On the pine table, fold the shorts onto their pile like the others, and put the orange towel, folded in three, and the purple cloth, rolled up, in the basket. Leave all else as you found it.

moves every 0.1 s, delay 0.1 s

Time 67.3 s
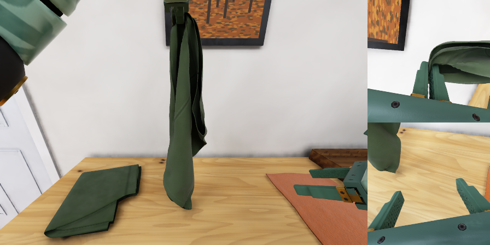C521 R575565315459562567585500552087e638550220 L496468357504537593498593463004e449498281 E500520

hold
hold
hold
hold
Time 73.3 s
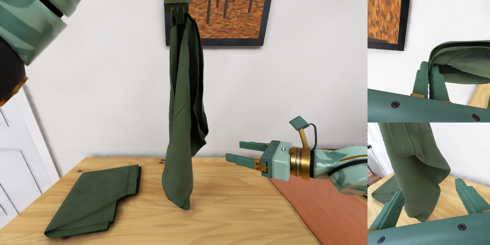C521 R537555336432523569571500570084e632550253 L496468358504537593498593463004e449498281 E500520

R488481494497518500500
R488481494497518499495
R488481494498518499500
R489481493497518499495
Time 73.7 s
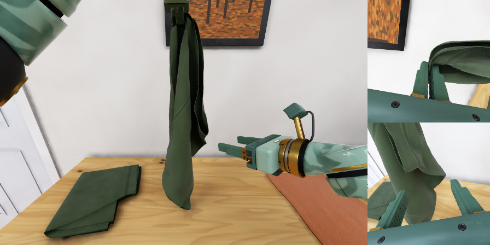C521 R532547333452527583587501550070e626546264 L496468358504537593498593463004e449498281 E500520

R489481492497518499500
R489481492497518498500
R487487498498514498500
R483496506
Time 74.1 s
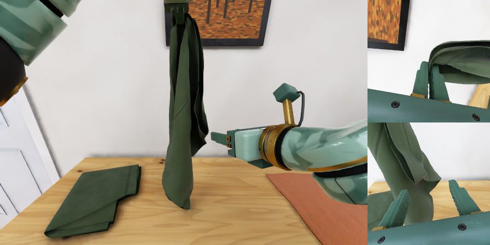C521 R527539330474531592596501526065e613534277 L496468358504537593498593463004e449498281 E500520

R481502513500502500500
R480504514
R485503510
R492501503
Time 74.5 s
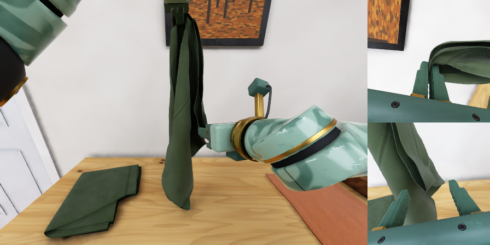C521 R519538335481531593598501520065e602531285 L496468358504537593498593463004e449498281 E500520

hold
hold
hold
hold
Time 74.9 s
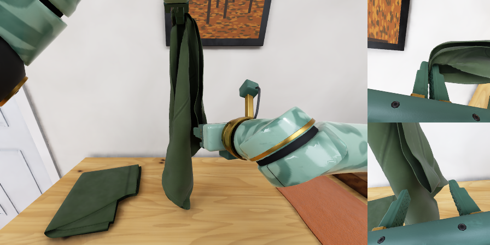C521 R517539336481531593598501520065e600531286 L496468358504537593498593463004e449498281 E500520

hold
hold
hold
hold
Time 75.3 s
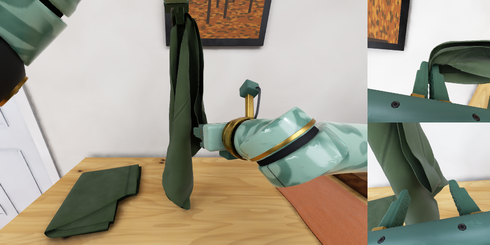C521 R517539336480531593598501520065e600531286 L496468358504537593498593463004e449498281 E500520

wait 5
R499502507
R497504515500500500497
R496505518
R496504517
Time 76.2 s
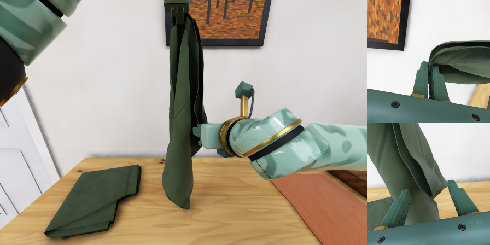C521 R517540340481531593598500520062e600532287 L496468358504537593498593463004e449498281 E500520

R496504517
R496503516
R497502510
hold
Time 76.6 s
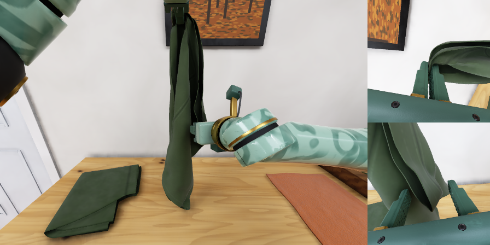C521 R515542347481531593598500520062e598536289 L496468358504537593498593463004e449498281 E500520

hold
R501499498500500500468
hold
hold
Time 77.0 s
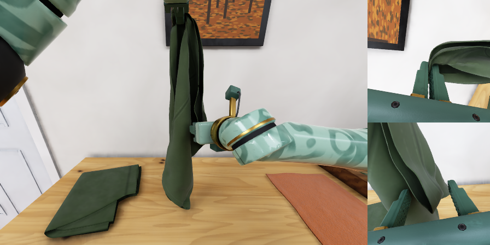C521 R515542348481531593598500520047e597536289 L496468358504537593498593463004e449498281 E500520

hold
R499499499500500500490
R499499499500500500490
R500499499500500500490
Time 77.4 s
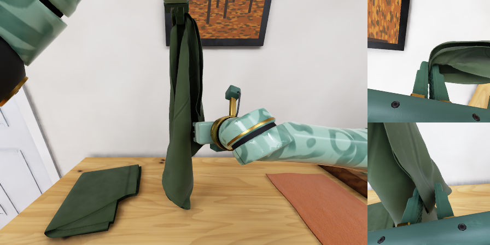C521 R515542348481532593598500520020e597536289 L496468358504537593498593463004e449498281 E500520

R500499499501500500490
R500499499501500500495
R500500499500500500495
hold
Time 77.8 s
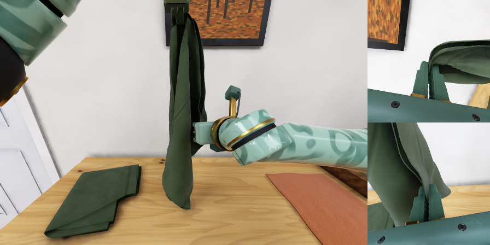C521 R515542348481531593598500520003e597536289 L496468358504537593498593463004e449498281 E500520

hold
hold
R500499499500500500490
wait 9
R507491500500498493500 L498503498500500500500
R514483501500495486500 L495508498499500500500
R518478501500494483500 L494510497498500500500
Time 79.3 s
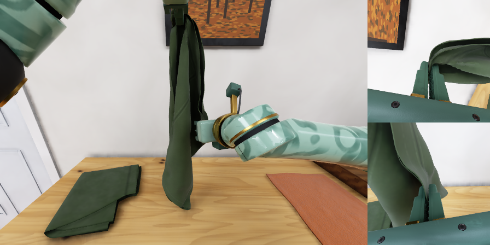C521 R517540348481533593597494522003e598535289 L495469357504537593498593463004e449499281 E500520

R518478501500494482500 L494510497497500500500
R518479502500494482500 L494510497
R518479502500494482500 L494511497498499500500
R518479502500494482500 L494510497497499500500
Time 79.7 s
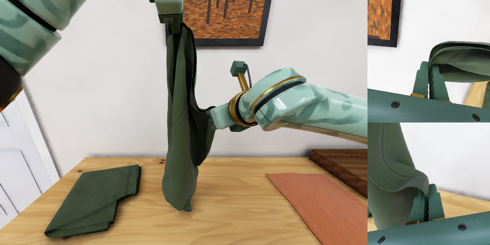C521 R525531349481539590590470531003e603529284 L493474357504540592498592460004e444501284 E500520

R518479502500494482500 L495510497
R518479501500494483500 L495510497498500500500
R518479501500494483500 L493510498497500500500
R519478502500494482500 L494510497497499500500
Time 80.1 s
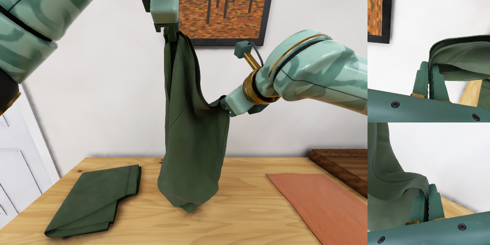C521 R532523350484544588576449539003e606525280 L490479356503543590498590457004e440503286 E500520

R519479502500494482500 L494510497498499500500
R518479502500494482500 L495510497498500500500
R518479502500494482500 L494511497497500500500
R518478502500494482500 L493510497497499500500
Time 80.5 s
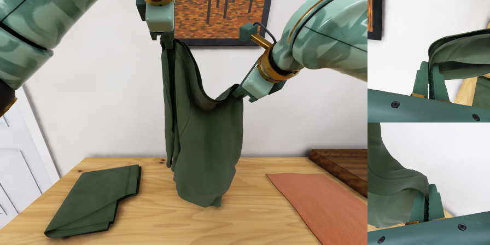C521 R540514351488549586557432546003e607521277 L488483355502547588499588453004e437505287 E500520

R518478501501494483500 L494510497
R518478501501494483500 L494510497498500500500
R519478502500494482500 L494510498497500501500
R519478502500494482500 L495510497497499500500
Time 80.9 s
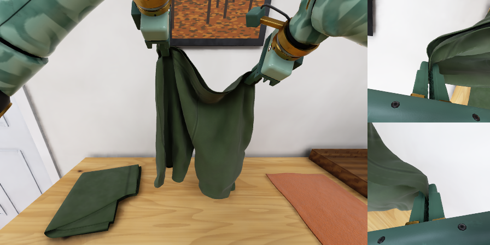C521 R548505352493552585533421551003e606517276 L486488355502550587499587450004e433507288 E500520

R519478502500495482500 L494510497497499500500
R519478502501495482500 L494510497
R517480502500495484500 L494509497498500500500
R511487501500496490500 L497506498498500500500
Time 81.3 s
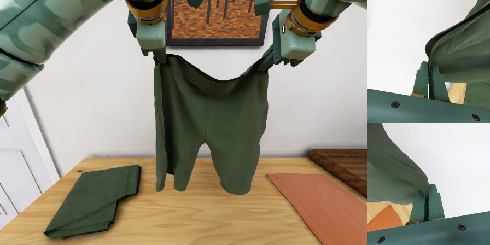C521 R556497353499554584508416554003e604513275 L483493354501553585499585447004e430508289 E500520

R504494499 L499502499
R501498499501500499500
R500499499
hold
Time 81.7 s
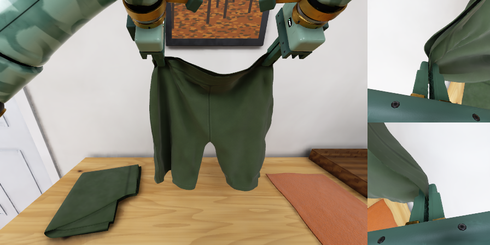C521 R558494354501554584501416554003e603512275 L483494354501554584499584446004e429509289 E500520

hold
hold
hold
hold
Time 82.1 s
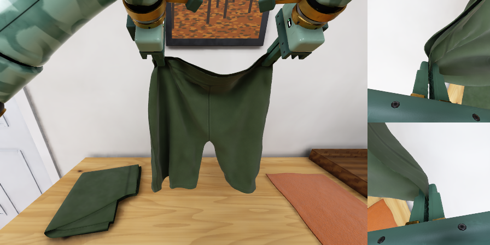C521 R558495354501554584501416554003e603512275 L483494354501554584499584446004e429509289 E500520

hold
hold
hold
hold
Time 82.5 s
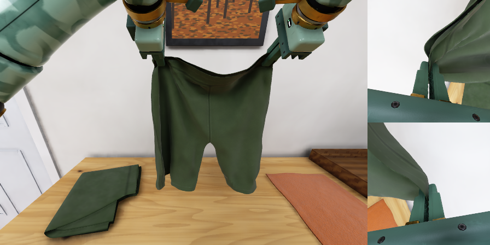C521 R558495354501554584501416554003e603512275 L483494354501554584499584446004e429509289 E500520

hold
hold
hold
hold
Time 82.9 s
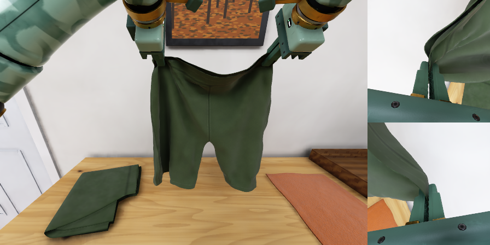C521 R558495354501554584501416554003e603512275 L483494354501554584499584446004e429509289 E500520

hold
hold
hold
hold
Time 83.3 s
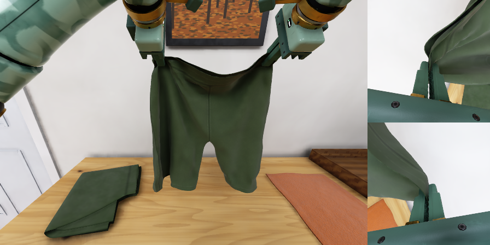C521 R558495354501554584501416554003e603512275 L483494354501554584499584446004e429509289 E500520

hold
hold
hold
hold
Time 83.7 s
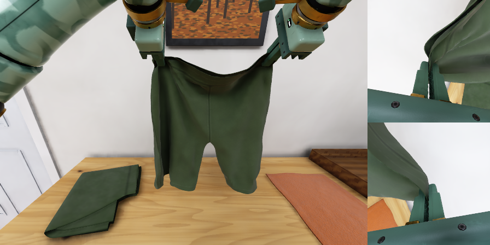C521 R558495354501554584501416554003e603512275 L483494354501554584499584446004e429509289 E500520

hold
hold
hold
hold
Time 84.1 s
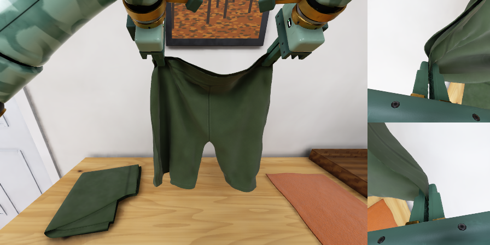C521 R558495354501554584501416554003e603512275 L483494354501554584499584446004e429509289 E500520

hold
hold
hold
hold
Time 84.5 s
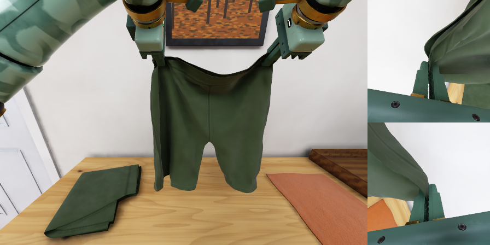C521 R558495354501554584501416554003e603512275 L483494354501554584499584446004e429509289 E500520

hold
hold
hold
hold
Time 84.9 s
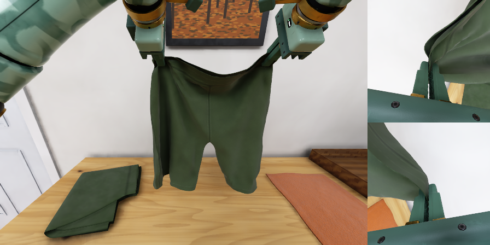C521 R558495354501554584501416554003e603512275 L483494354501554584499584446004e429509289 E500520

hold
hold
hold
hold
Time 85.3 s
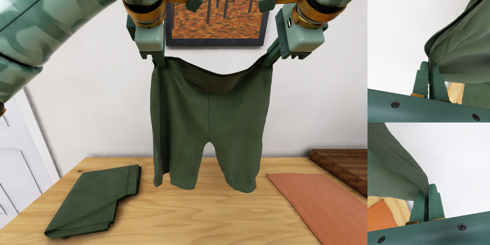C521 R558495354501554584501416554003e603512275 L483494354501554584499584446004e429509289 E500520

hold
hold
hold
hold
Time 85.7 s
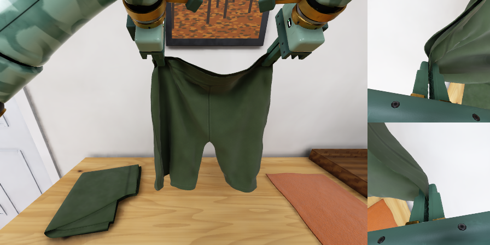C521 R558495354501554584501416554003e603512275 L483494354501554584499584446004e429509289 E500520

hold
hold
hold
hold
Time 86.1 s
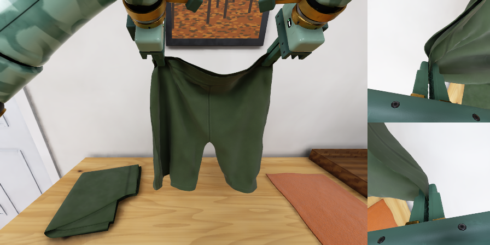C521 R558495354501554584501416554003e603512275 L483494354501554584499584446004e429509289 E500520

hold
hold
hold
hold
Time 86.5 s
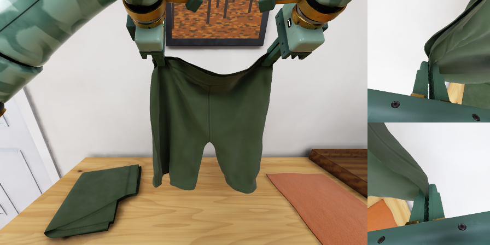C521 R558495354501554584501416554003e603512275 L483494354501554584499584446004e429509289 E500520

hold
hold
hold
hold
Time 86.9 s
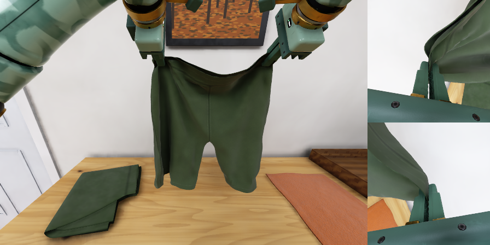C521 R558495354501554584501416554003e603512275 L483494354501554584499584446004e429509289 E500520

hold
hold
hold
hold
